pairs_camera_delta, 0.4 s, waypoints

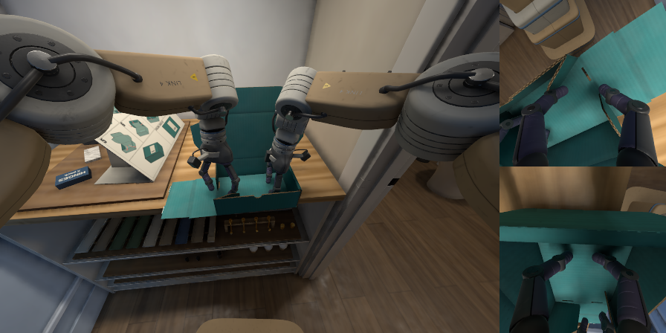R 65 61 536, -15 74 66, 11 67 -73, 30, tips 0 -24 146, 0 22 146. L -83 65 480, 3 87 49, -90 -19 39, 48, tips 0 34 146, 0 -31 147. Base. Head 1 40. Camera 413, 0 -76 -65

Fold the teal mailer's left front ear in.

R: position x=+0 y=+10 z=+7 rotation rx=+0.4 ry=-0.2 rz=-0.2 grip=+24 thumb thumb_x=+0 thumb_y=+0 thumb_z=+0 index index_x=+0 index_y=+23 index_z=+5 | L: position x=+9 y=+8 z=-8 rotation rx=-2.9 ry=-2.7 rz=-2.0 grip=+2 thumb thumb_x=+0 thumb_y=+0 thumb_z=+0 index index_x=+0 index_y=-3 index_z=+0 | base forward=+0 left=+0 turn_left=+0.0 | head pan=-0.1 tilt=+0.1
